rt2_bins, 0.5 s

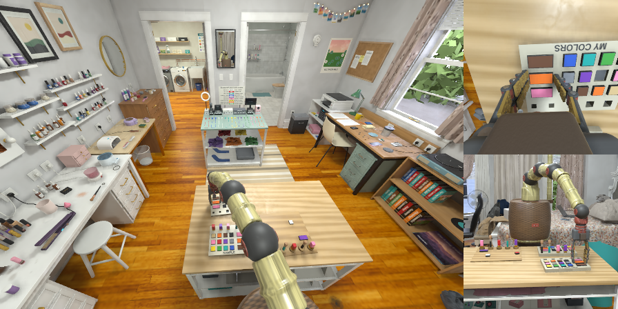R 816 104 40, 0 0 -100, -12 -99 0, 61. Base. Camera 65 171 1092, 76 -20 -61, -25 -97 0

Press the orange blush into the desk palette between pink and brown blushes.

0 132 149 136 128 128 128 135 128 128 128
